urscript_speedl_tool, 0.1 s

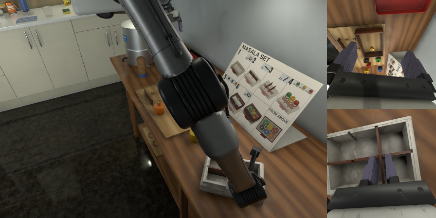R 217 646 446, 22 71 67, 95 0 -31, 18. L 16 420 1223, 14 99 -10, 97 -12 19, 94. Base. Camera 689, -4 61 79, 100 6 0

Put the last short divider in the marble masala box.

speedl(in_tool([0.108, -0.038, -0.063, 0.06, 0.00, -0.06]), a=5) # right
rq_move(206) # right
speedl(in_tool([0.000, 0.000, 0.000, 0.00, 0.00, 0.00]), a=5) # left
rq_move(0) # left
set_base([0.000, 0.000, 0.00])
